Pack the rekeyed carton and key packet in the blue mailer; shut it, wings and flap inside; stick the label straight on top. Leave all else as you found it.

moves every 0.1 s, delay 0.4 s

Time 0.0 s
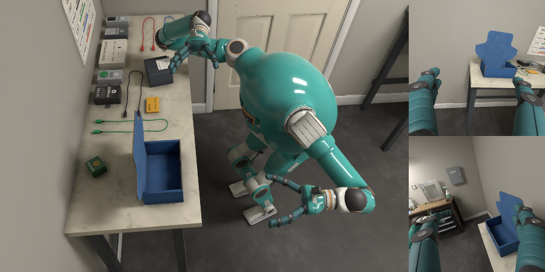C551 R491677463489509401403520513126t500425646i512574647m488574647e458721561 L550722365401509506506492600126t500575645i512426647m488426647e645774395

hold
R500497500 L500498500
R501491501e501491501 L500492500e495498498
R502484501500500501500e503484503 L501484500e491493497
R502477501e504477504 L501477500500500501500e491486496
R501473500e504474502 L500473500e494482494
R501472500500500500500e504474502 L500472500e495479492
R501475500e505476503 L500475501e495481495
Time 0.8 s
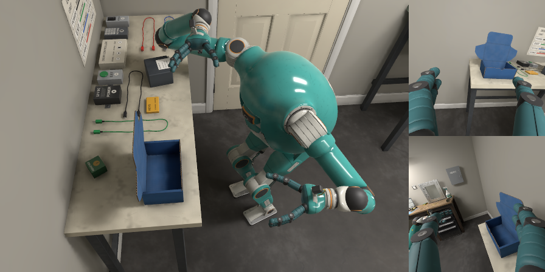C551 R491673463489509401403520513126t500425646i512574647m488574647e458717562 L550718365401509506505492600126t500575645i512426647m488426647e643772394

R501478500e505479505 L501478501e496482498
R501478501e506479505 L501478500499500501500e496482499
R501479501e506480505 L500478500e497482499
R501479500499500501500e507480506 L500479500e497481499
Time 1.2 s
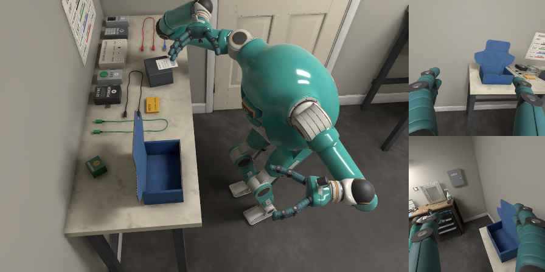C551 R492663463489509401403519513126t500425646i512574647m488574647e460708562 L551708365401508506506492600126t500575645i512426647m488426647e641766392

R500480499e508481506 L500480500e497481499
R499481500500500500500e509481506 L500481500e497481500
R498486499501500499500e510484508 L499485500500500499500e497483502
R497493498e510490508 L498493500501500498500e498487504
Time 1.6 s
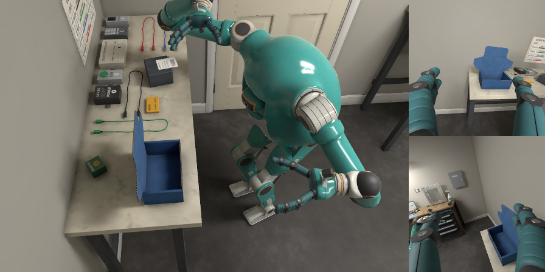C551 R492652463489508401403519513126t500425646i512574647m488574647e463696565 L551697366400507506506493600126t500575645i512426647m488426647e639756391

R495501498501500498500 L498500499
hold
hold
hold
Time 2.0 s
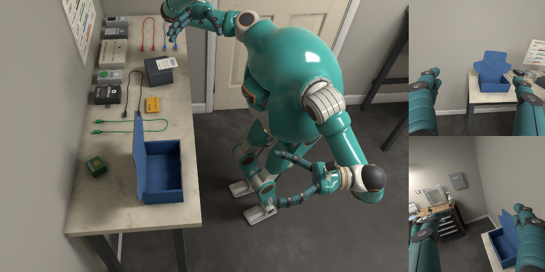C551 R492646463489508401403519513126t500425646i512574647m488574647e467690568 L550691365401508506506493600126t500575645i512426647m488426647e638749391

hold
hold
L499499501501500500500
L498497503502502502500
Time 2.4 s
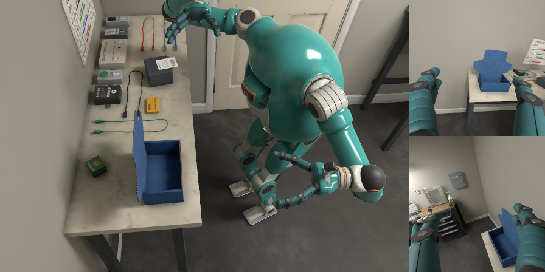C551 R490647463489509401403521513126t500425646i512574647m488574647e467691568 L550691365401509506505492600126t500575645i512426647m488426647e638749392

L497493506505503503500e498499499
L495490508508505505500e499498498
L494487511510507507500e498499498
L494484512513508508500e496501497
L494479513516509509500e495500496
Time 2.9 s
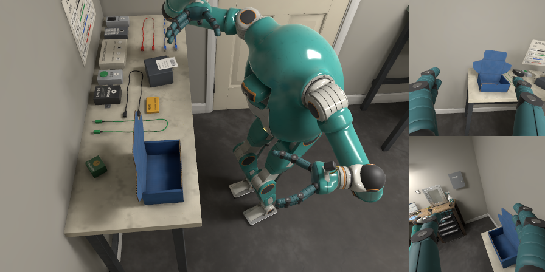C551 R490647463489509401403520513126t500425646i512574647m488574647e468690568 L550691366401507508507490599126t500575645i512426647m488426647e637749391

L494476514519511510500e495500496
L495473513522513511500e494500496
L496471512526515512500e493500496
L498469509529516511500e492501495
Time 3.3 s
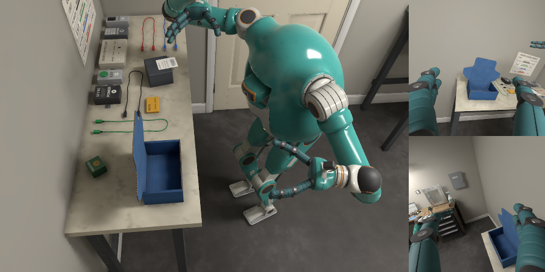C551 R490647463489509401403520513126t500425646i512574647m488574647e468690568 L547684371402495519519475595126t500575645i512426647m488426647e636749390

L499468505532518510500e491501494
L500468499535520510500e491500494
L500469492539521509500e491500495
L499471486541522507500e490500495
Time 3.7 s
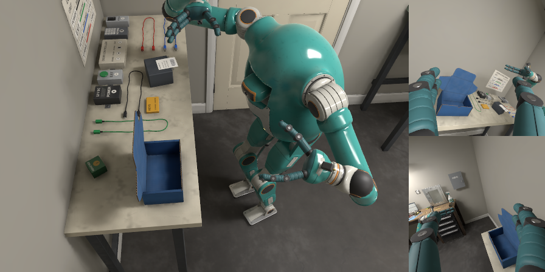C551 R491647463489509401403520513126t500425646i512574647m488574647e468690568 L545672377410471532543449575126t500575645i512426647m488426647e633748388

L496475478544523506500e490500494
L492481471546525504500e490500493
L487489465548527502500e489500493
L480497461550527500500e489499494
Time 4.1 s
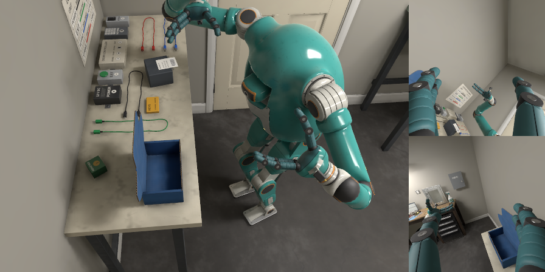C551 R491646463489509401403520513126t500425646i512574647m488574647e468690568 L546659376423445534564430532126t500575645i512426647m488426647e631748386

L472508460551528497500e489498494
L465519461552528495500e490498494
L458530464553528493500
L452541472554528491500
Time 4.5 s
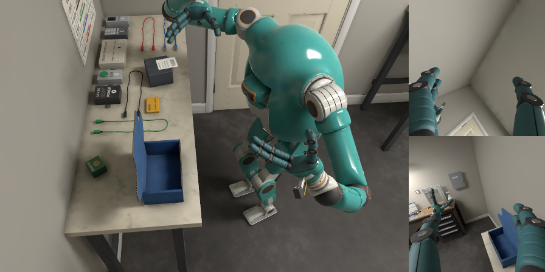C551 R491646463489509401403520513126t500425646i512574647m488574647e468690568 L541650361437423511563441449126t500575645i512426647m488426647e625747382

L448551481554528489500
L447560492554527486500e490496494
L449566505553526484500e490497494
L451570517553525481500e490495493
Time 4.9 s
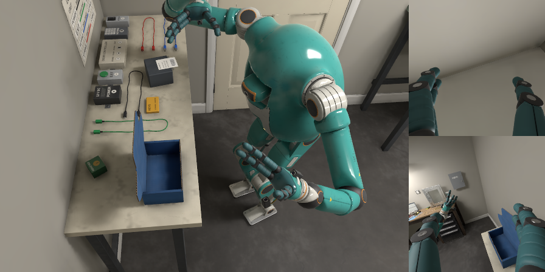C551 R491647463489509401403520513126t500425646i512574647m488574647e468690568 L525660344429433481527499404126t500575645i512426647m488426647e620746379

L458568520555523480500
L468556518554518481500e487487487
L478546511550511482500e488485486
L485535507546506482500e488484486
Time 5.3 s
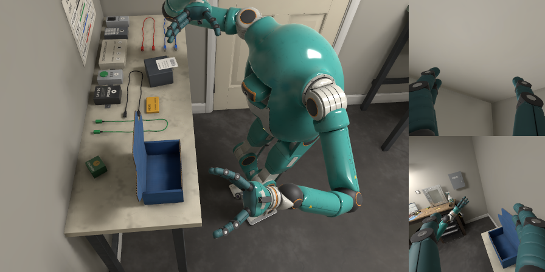C551 R491646463489509401403520513126t500425646i512574647m488574647e468690568 L505684342411465472500561421126t500575645i512426647m488426647e617746378

L491530507543503482500e488484487
L495527509540500482500e489485488
L498524510537498482500e490485489
L501520510534497482500e491485490
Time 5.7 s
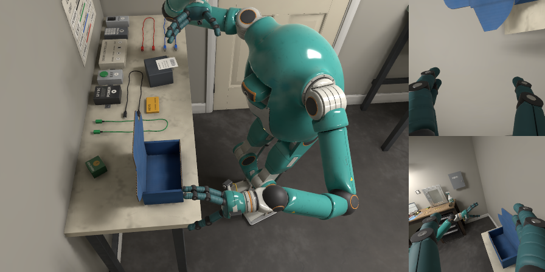C551 R491646463489509401403520513126t500425646i512574647m488574647e468690568 L489712349401512489512599496126t500575645i512426647m488426647e610740372

L504517509531497483500e492486491
L506514509529496483500
L507511509526495484500
L508508509522495485500
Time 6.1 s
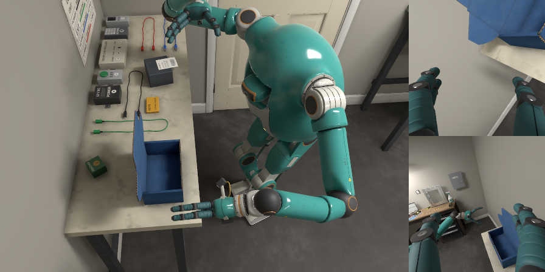C551 R491646463489509401403520513126t500425646i512574647m488574647e468690568 L487724354408539504536579550126t500575645i512426647m488426647e606734367

L508507508520496486500
L508504506517496487500
L507503505514496488500
L507502505512496490500
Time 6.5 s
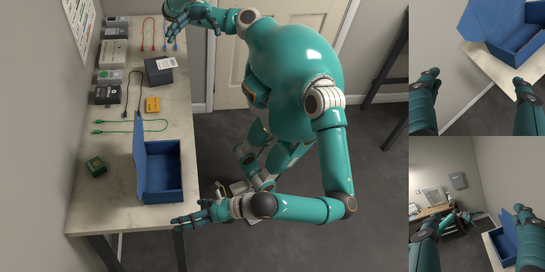C551 R491646463489509401403520513126t500425646i512574647m488574647e467690568 L490729357418554517546546576126t500575645i512426647m488426647e603730365

L506501504509497492500
L505501503507498494500
L503501502505499496500
hold
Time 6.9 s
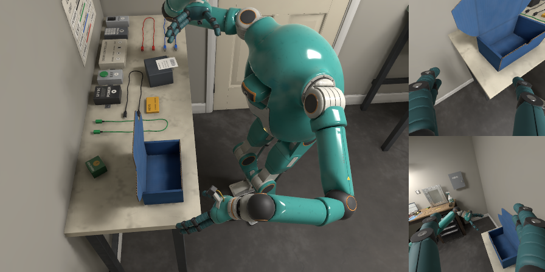C551 R491646463489509401403520513126t500425646i512574647m488574647e468690568 L494731361429564528546512588126t500575645i512426647m488426647e601726363

L500500500500500499500
hold
hold
hold
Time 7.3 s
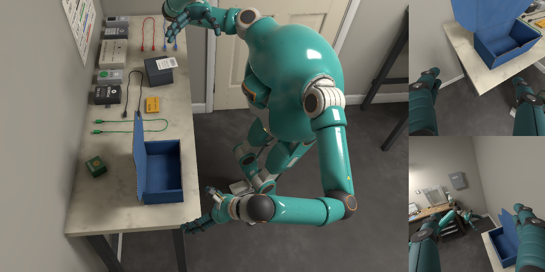C551 R491646463489509401403520513126t500425646i512574647m488574647e468690568 L496732362433566532544501590126t500575645i512426647m488426647e600725362

R501500500500500499500
R503501500499498497500
R506502500499496494500e501504502
R509502501499494491500e501504504
R511502502498493488500e502505504
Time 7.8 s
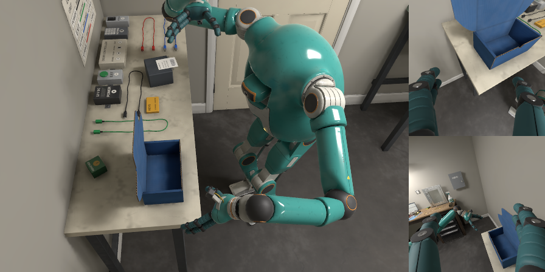C551 R491646463489509401403521513126t500425646i512574647m488574647e467690568 L496732362433567532544500590126t500575645i512426647m488426647e600724362

R513502502498491484500e501509504
R516500503498489481500e502509505
R517498505498488477500e502511506
R518495508497487474500e503512507
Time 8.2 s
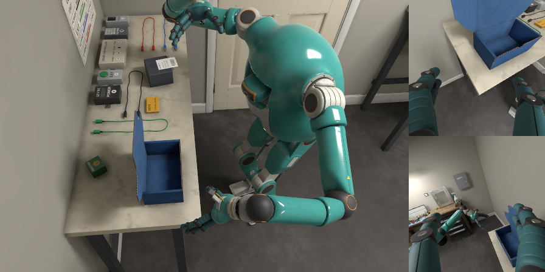C551 R494647463498508400406533505126t500425646i512574647m488574647e468693569 L496732362433567532544500590126t500575645i512426647m488426647e600724362

R517492510496486471500e504514508
R515488513496485468500e504515508
R512484516496484465500e505515509
R507480518495484462500e505517510
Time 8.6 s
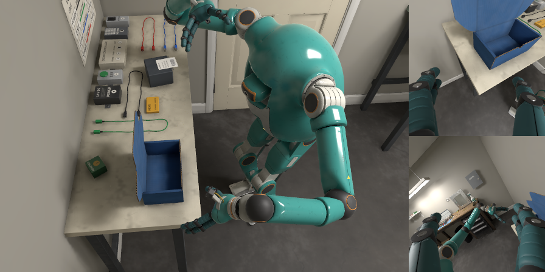C551 R501646465514503401419558490126t500425646i512574647m488574647e469695571 L496732362433567532544500590126t500575645i512426647m488426647e600724362

R501475521495484459500e506517510
R492474523495483456500e507518510
R483471525494483454500e508519511
R473472527493483451500e510518512
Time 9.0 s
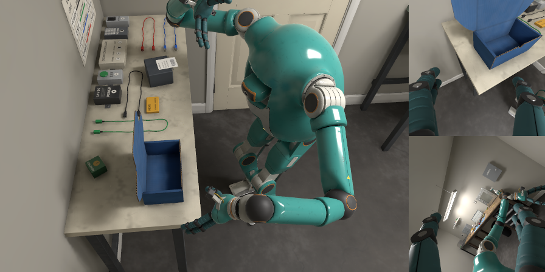C551 R508639472534481408468590469126t500425646i512574647m488574647e471703576 L496732362433567532544500590126t500575645i512426647m488426647e600724362

R463475528493484449500
R452481527492484448500
R443488527491485447500
R435497526491486446500
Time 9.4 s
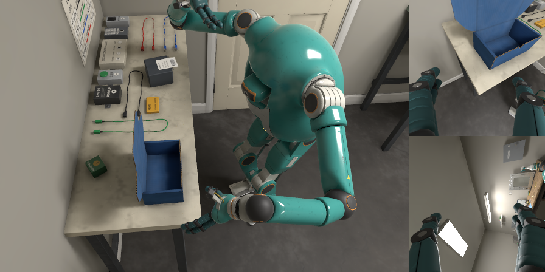C551 R501626483532449420539584463126t500425646i512574647m488574647e475710581 L496732362433567532544500590126t500575645i512426647m488426647e600724362

R430508526491487445500e514514515
R425521525489487443500e514516513
R420537523487487439500
R420548523484487437500e515510514
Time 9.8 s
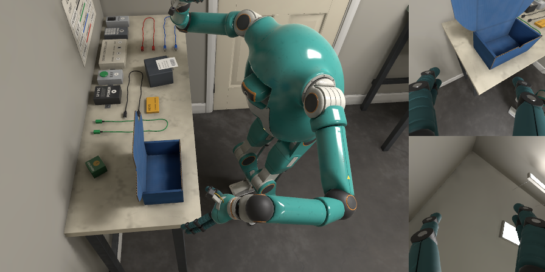C551 R476620495498427432593524471126t500425646i512574647m488574647e480716588 L496732362433567532544500590126t500575645i512426647m488426647e600724362

R427556523481488439500e513507513
R437560523478491444500e512506511
R445565523477495447500e511505510
R455566524477498449500e511503510
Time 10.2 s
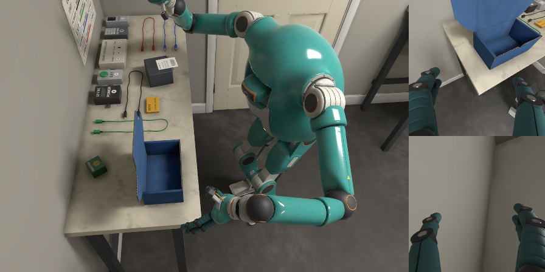C551 R441635506448439440579439495126t500425646i512574647m488574647e487722594 L496732362433567532544500590126t500575645i512426647m488426647e600724362

R463569525477501451500e510503509
R473568525477505454500e510502509
R481567524477507457500e509501509
R488564523479509460500e509501508
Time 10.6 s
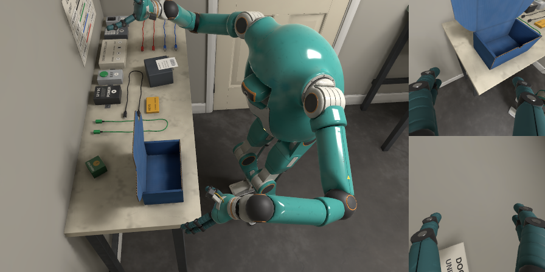C551 R417663517418475448511405529126t500425646i512574647m488574647e492725598 L496732362433567532544500590126t500575645i512426647m488426647e600724362

R494561523481510463500e508501507
R500554522482511466500e508500507
R504552519484512469500e507500506
R507544517487512473500e506499505
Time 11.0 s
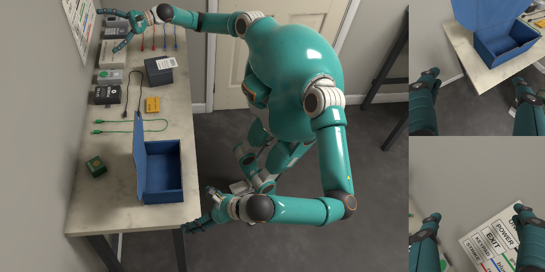C551 R408694527411516458459431560126t500425646i512574647m488574647e496726602 L496732362433567532544500590126t500575645i512426647m488426647e600724362

R509539516489511476500e506499505
R509533514491510479500e505499504
R509527512493509482500e503499504
R508521509494508486500e503499503
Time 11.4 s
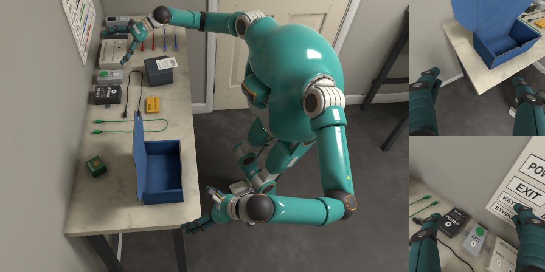C551 R409716536419546465449471581126t500425646i512574647m488574647e500726605 L496732362433567532544500590126t500575645i512426647m488426647e600724362

R507517507496506489500e502500502
R505509505497504493500e501499501
R503507503499503495500e501500501
Re500499500
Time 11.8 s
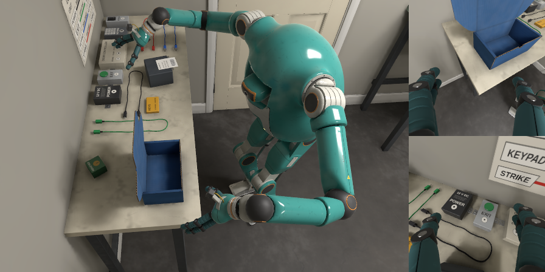C551 R413729541429563468455494589126t500425646i512574647m488574647e502726606 L496732362433567532544500590126t500575645i512426647m488426647e600724362

R500500500500500500500
R500501500
hold
hold
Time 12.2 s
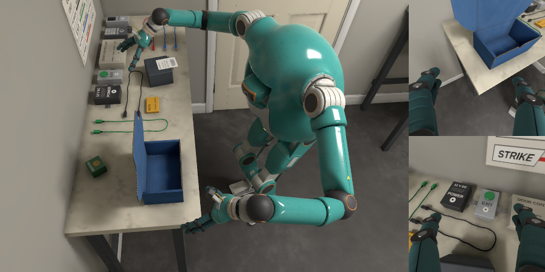C551 R415732543432567470459500591126t500425646i512574647m488574647e502726607 L496732362433567532544501590126t500575645i512426647m488426647e600724362

hold
B501500504
B503502515
B506504530
B509507545
B512509557
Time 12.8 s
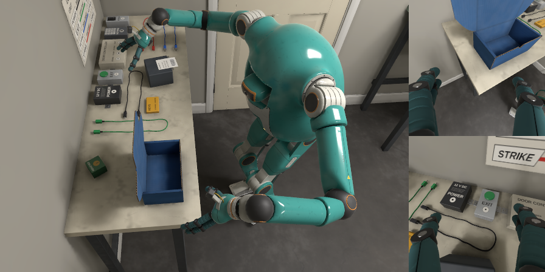C551 R415732543432567470459500591126t500425646i512574647m488574647e502726606 L496732362433567532544500590126t500575645i512426647m488426647e601724362

B514510566
B514510571
B514510571
B513510568
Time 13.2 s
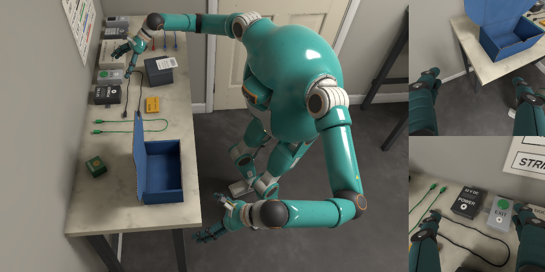C551 R409732522436567463450500587126t500425646i512574647m488574647e487726592 L508732351430567525534500594126t500575645i512426647m488426647e615724362

B512509561
B510507550
B507505536
B504502520
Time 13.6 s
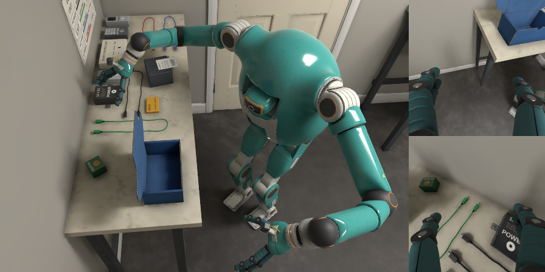C551 R404732479445567450433500574126t500425646i512574647m488574647e466726563 L537732332426567510514500599126t500575645i512426647m488426647e639724365

hold
hold
hold
hold
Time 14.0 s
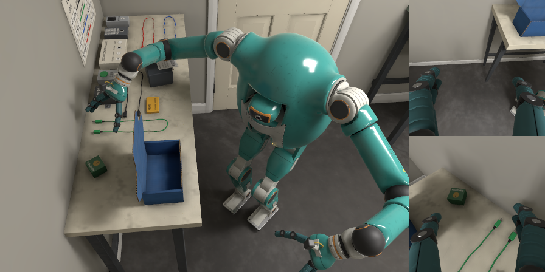C551 R406732450452567444424500565126t500425646i512574647m488574647e457726546 L557732323426567500501500600126t500575645i512426647m488426647e652724369

hold
R500501495502501498500t500507500i500493500m500493500
R500501489503503496500t500512500i500488500m500488500
R500502479506505494500t500511500i500489500m500489500
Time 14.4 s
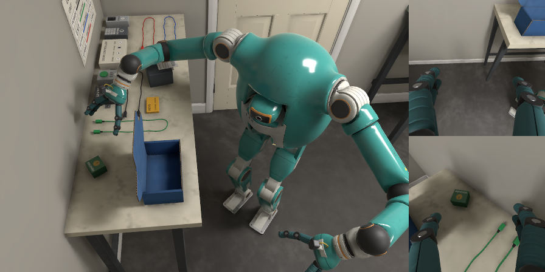C551 R406732450452567443423500564126t500425646i512574647m488574647e457726546 L558732323426567500500500600126t500575645i512426647m488426647e652724369

R499504472509507492500t500509499i500490499m500490499
R499503467510508490500t500507500i500489500m500489500
R499503464510508489500t500506500i500489500m500489500
R500503465510508489500t500506500i500489500m500489500
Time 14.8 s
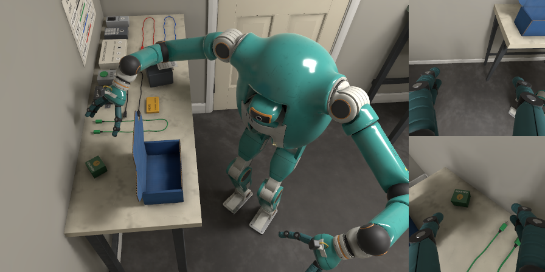C551 R406732448453569445425501566118t500431646i512567647m488567647e455725543 L558732323426567500500500600126t500575645i512426647m488426647e652724369

R500503469510508491500t500507500i500496500m500496500
R500502477508506493500t500507500i500496500m500496500
R500501485505504496500i500500499m500499500
R500500493502502498500t500505501i500492500m500492500
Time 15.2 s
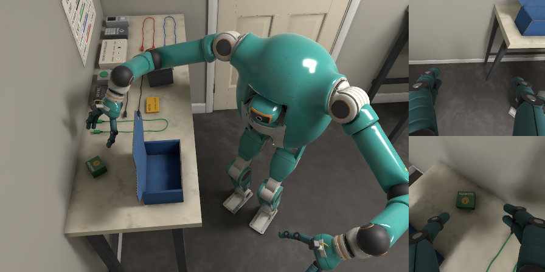C551 R406735433460584463433501575093t500443646i512552647m488552647e446719515 L558732323426567500500500600126t500575645i512426647m488426647e652724369

Rt500500499i500498500m500498500
R500500500t500501500
Rt500513499i500491500m500491500
Rt500502500i500501500m500501500
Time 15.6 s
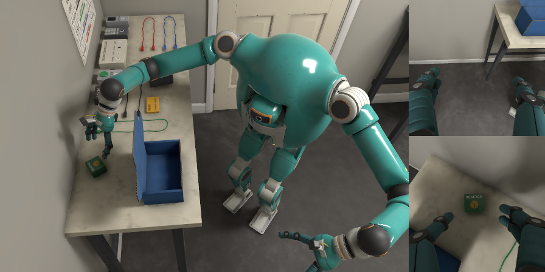C551 R406736424466591475440499580081t500450646i512548646m488548647e446716502 L558732323426567500500500600126t500575645i512426647m488426647e652724369

hold
Rt500495500
hold
R499502500
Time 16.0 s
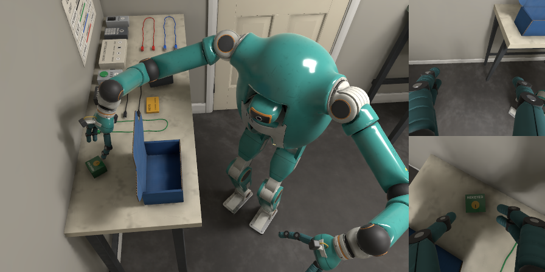C551 R406736424466591475440500580066t500458646i512541647m488541647e446716502 L558732323426567500500500600126t500575645i512426647m488426647e652724369

R498509498
R496518495500499500500
R493529492
R492535490
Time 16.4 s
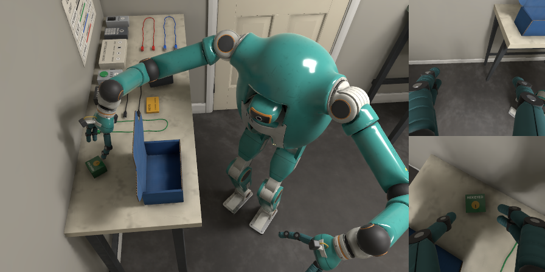C551 R406736424466591475440500580075t500453646i512545647m488545647e446716502 L558732323426567500500500600126t500575645i512426647m488426647e652724369

R492534491
R494527493
R495520496
R497513497
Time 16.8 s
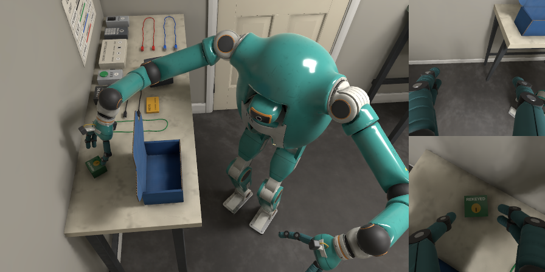C551 R404747421467591475439500579075t500453646i512545647m488545647e447721501 L558732323426567500500500600126t500575645i512426647m488426647e652724369

hold
R499501500
R500500500
hold
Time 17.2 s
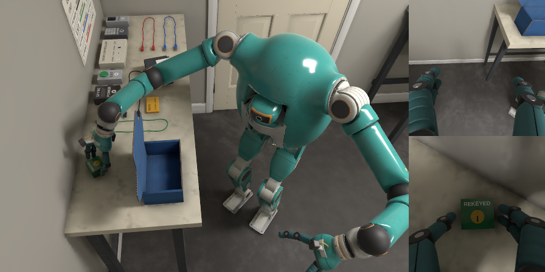C551 R401756419467591475439500579075t500453646i512545647m488545647e449724500 L558732323426567500500500600126t500575645i512426647m488426647e652724369

R500500500
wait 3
Rt500504500i500496500m500496500
Rt500505500i500495500m500495500
Ri500495500
Rt500505500i500495500m500495500
Rt500504500i500495500m500495500
Rt500505500i500495500m500495500
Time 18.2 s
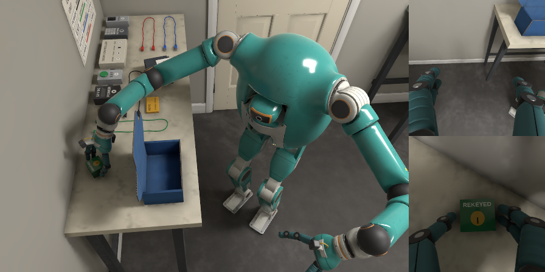C551 R401757419466591475439500579072t500454646i512544647m488544647e449725499 L558732323426567500500500600126t500575645i512426647m488426647e652724369

Rt500505500i500495500m500495500
Rt500505500i500495500m500495500
Rt500505500i500495500m500495500
Rt500504499i500497499m500497499
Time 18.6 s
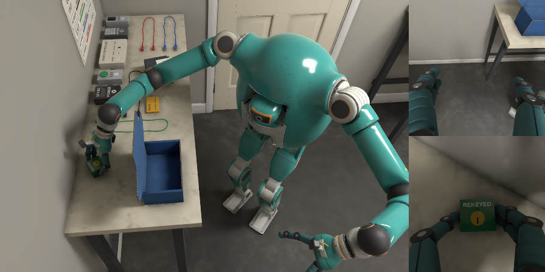C551 R401757419466591475439500579060t500461646i512538647m488538647e449724499 L558732323426567500500500600126t500575645i512426647m488426647e652724369

Rt500513497i500491498m500491498
Rt500521495i500484497m500485497
Rt500523494i500483497m500483497
Rt500523494i500482496m500482496
Ri500482496
Rm500482496
hold
R500499500
R500496500e498495502
R500492500
R501482500
R502473501
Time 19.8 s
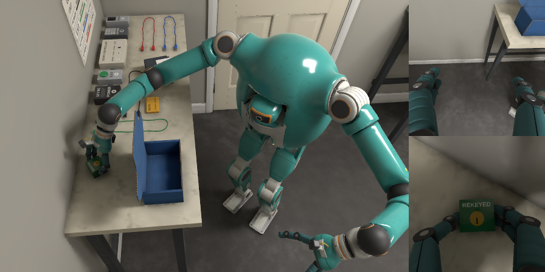C551 R401757419466591475439500579052t500465645i512535646m488534646e449725499 L558732323426567500500500600126t500575645i512426647m488426647e652724369

R503462503
R505455504499499501500
R509451508497498502500
R514452512496497504500
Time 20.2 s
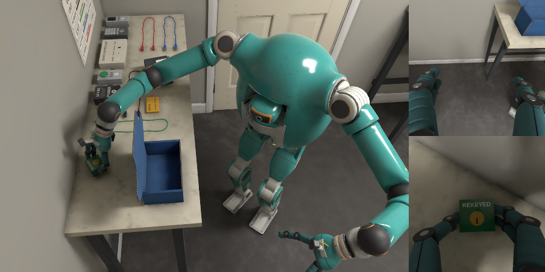C551 R401752419466591474439500579052t500465645i512535646m488534646e448721499 L558732323426567500500500600126t500575645i512426647m488426647e652724369

R519454517494495507500e495489525
R523457520492493509500e496492533
R525458522490493509500
R526459522490493509500
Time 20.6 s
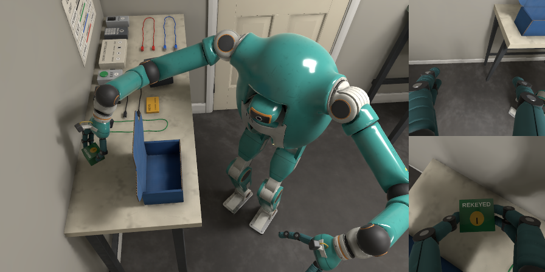C551 R404732421465589471437501578052t500465645i512535646m488534646e445714502 L558732323426567500500500600126t500575645i512426647m488426647e652724369

R525460521490493509500
R522464519491493509500
R516473514493494507500
R511482509496496504500
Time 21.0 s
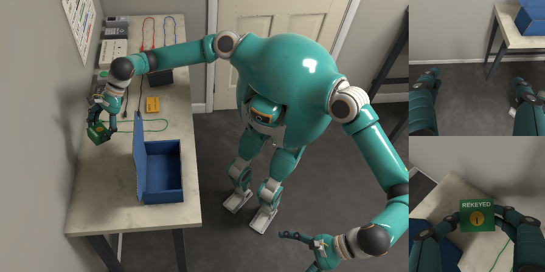C551 R414713430457579457430501572052t500465645i512535646m488534646e444712516 L558732323426567500500500600126t500575645i512426647m488426647e652724369

R505492504
R501497501
R500500500500500500500
hold
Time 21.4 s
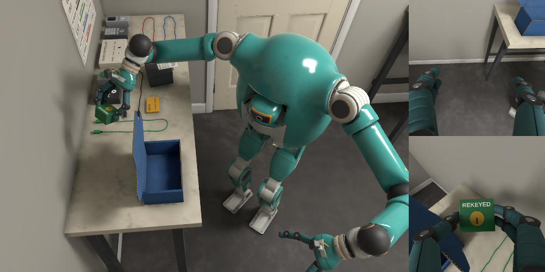C551 R422699436452568444424500565052t500465645i512535646m488534646e445710524 L558732323426567500500500600126t500575645i512426647m488426647e652724369

hold
hold
B500501498
B499504491
